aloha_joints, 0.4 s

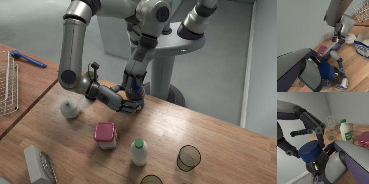R joints 26 43 72 46 73 -46, 511 -282 85, -35 77 -53, 92 38 -6, 67, tips 17 7 137, 26 92 138, 5 88 138, -15 84 134. L joints -53 58 70 -34 36 33, 508 -272 162, 0 1 -100, -78 63 1, 56, tips 19 -19 137, 26 -92 138, 5 -91 137, -11 -29 80. Camera 928 -320 654, -61 8 -79, 16 99 -2
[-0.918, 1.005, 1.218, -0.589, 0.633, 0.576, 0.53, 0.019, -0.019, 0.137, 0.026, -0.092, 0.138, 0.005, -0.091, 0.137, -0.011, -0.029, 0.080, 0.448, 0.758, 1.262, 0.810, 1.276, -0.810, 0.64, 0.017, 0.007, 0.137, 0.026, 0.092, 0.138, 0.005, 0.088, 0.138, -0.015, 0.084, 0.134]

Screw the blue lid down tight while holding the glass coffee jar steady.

[-0.837, 1.086, 0.898, -0.004, 0.823, -0.404, 0.39, 0.020, -0.059, 0.124, 0.024, -0.068, 0.135, 0.005, -0.070, 0.132, -0.011, -0.028, 0.072, 0.448, 0.758, 1.258, 0.810, 1.280, -0.808, 0.50, 0.021, 0.049, 0.129, 0.025, 0.065, 0.134, 0.005, 0.073, 0.135, -0.016, 0.082, 0.133]
